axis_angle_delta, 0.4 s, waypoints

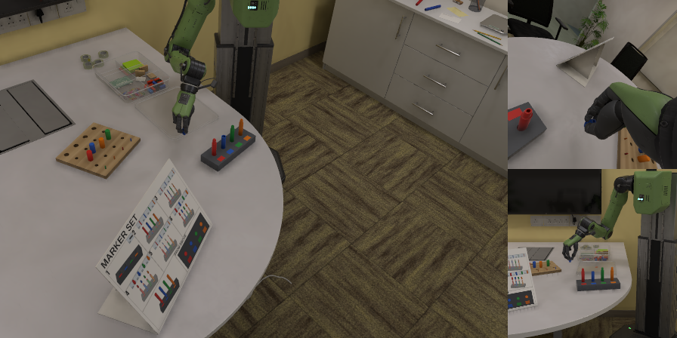R 443 -302 152, 5 -6 -100, 90 -44 7, 3, tips 15 36 124, 23 52 125, 6 56 125, -10 43 56. Base. Camera 1752 -349 1247, -69 17 -70, 16 98 8

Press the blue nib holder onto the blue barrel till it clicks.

position: -1.2 11.3 1.0; rotation: 0.09 -0.02 1.00 19.5; gripper: 0.0; thumb: -0.1 1.0 -0.4; index: 0.0 -0.4 -0.2; middle: 0.0 -0.6 -0.2; ring: 0.0 -0.1 0.0
base: 0.0 0.0 0.0
